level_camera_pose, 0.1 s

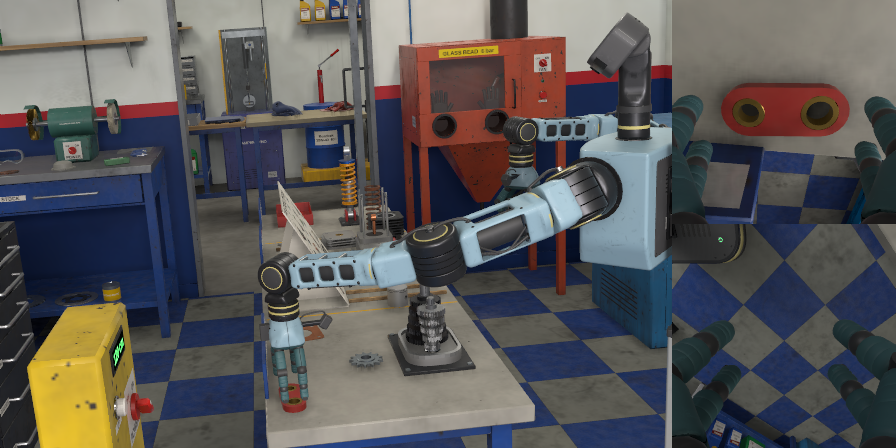R 435 513 2028, 0 100 0, -78 0 63, 66, tips 19 -41 131, 19 41 131, -19 42 131, -19 -41 131. L -134 675 1494, 0 100 0, 19 0 -98, 110, tips 19 63 131, 19 -63 131, -19 -63 131, -19 63 131. Base. Camera 1517, -2 24 97, 100 7 0
R609628757500600500422500563066t500500500i500500500m500500500r500500500 L466669624500600500519500402110t500500500i500500500m500500500r500500500 B500500500

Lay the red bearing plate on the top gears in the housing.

R609628757500600500422500563067t500499500i500501500r500499500 L466675623499600500520500402110t500501501i500499500r500501500
